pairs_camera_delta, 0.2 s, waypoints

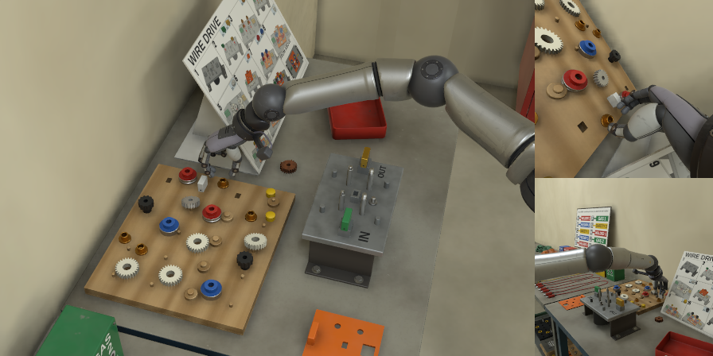R -91 -13 1469, 0 72 70, -99 -8 8, 27, tips 12 20 104, 20 60 105, 6 59 105, -8 33 55. Base. Camera 1075, 1 -71 -70

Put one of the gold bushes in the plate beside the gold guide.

position x=+1 y=+12 z=+12 rotation rx=+0.0 ry=+0.0 rz=+0.0 grip=-6 thumb thumb_x=+0 thumb_y=+3 thumb_z=+0 index index_x=+0 index_y=-1 index_z=+0 middle middle_x=+0 middle_y=-3 middle_z=+0 ring ring_x=+0 ring_y=+1 ring_z=+0 | base forward=+0 left=+0 turn_left=+0.0
